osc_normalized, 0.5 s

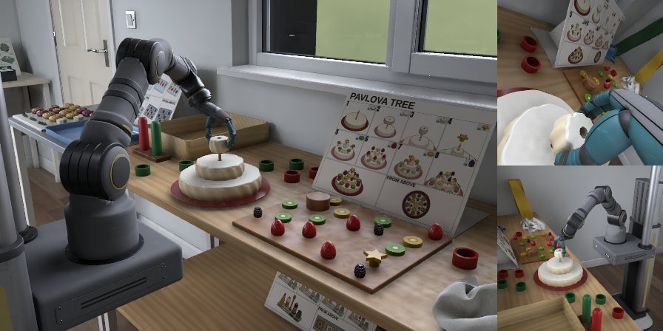R 512 204 141, 0 0 -100, 34 -94 0, 50, tips 12 8 105, 18 69 105, 3 71 105. Base. Camera -300 -832 515, 63 71 -32, 75 -67 -1

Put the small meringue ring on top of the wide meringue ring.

[-0.002, 0.001, -0.126, 0.000, 0.000, 0.000, 0.12, -0.001, -0.046, 0.000, 0.002, 0.024, -0.001, -0.001, 0.017, 0.002, 0.000, 0.000, 0.000]
